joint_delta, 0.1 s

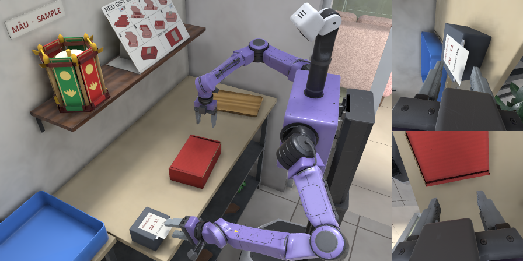R joints 98 34 79 100 -55 -98 8, 492 -95 965, 0 0 -100, 100 -5 0, 66. L joints 116 127 36 122 -121 -9 -85, 439 453 894, 90 -10 -43, -42 4 -90, 50. Torso joints 775. Base. Camera 76 1105 1947, 28 -72 -63, -94 -34 -3

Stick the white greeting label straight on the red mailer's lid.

L558492462479488479516500 B500500500
